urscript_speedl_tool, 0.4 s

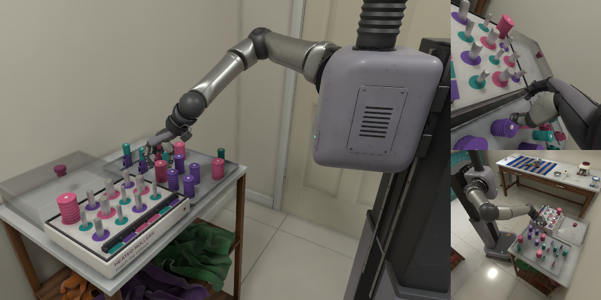R -185 415 735, 0 100 1, -100 0 6, 38, tips 12 14 105, 20 64 105, 5 64 105, -8 34 55. Base. Camera 521, 0 45 89, 100 -1 0

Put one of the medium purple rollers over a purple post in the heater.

speedl(in_tool([-0.036, -0.034, 0.021, 0.00, 0.00, 0.00]), a=5)
rq_move(136)
set_thumb([0.000, 0.000, 0.000])
set_index([0.000, 0.000, 0.000])
set_middle([0.000, 0.000, 0.000])
set_ring([0.000, 0.000, 0.000])
set_base([0.000, 0.000, 0.000])
